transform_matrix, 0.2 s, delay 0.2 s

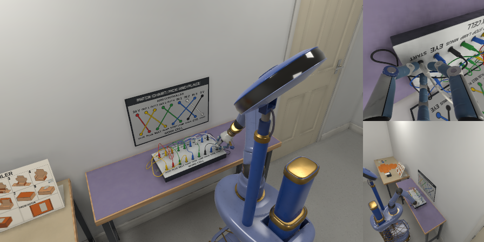R 451 -121 73, 41 34 -85, 64 55 53, 21, tips 0 -19 146, 16 9 146, -16 9 146. Base. Camera -456 742 1157, 69 -44 -57, -57 -82 -6
matrix: -0.648 0.644 0.405 0.451 0.761 0.552 0.340 -0.121 -0.005 0.529 -0.849 0.073; gripper: 0.021; thumb: 0.000 -0.019 0.146; index: 0.016 0.009 0.146; middle: -0.016 0.009 0.146
base: 0.000 0.000 0.000

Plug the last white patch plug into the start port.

matrix: -0.699 0.671 0.248 0.454 0.715 0.661 0.226 -0.118 -0.013 0.336 -0.942 0.080; gripper: 0.024; thumb: 0.000 -0.020 0.146; index: 0.017 0.010 0.146; middle: -0.018 0.010 0.147
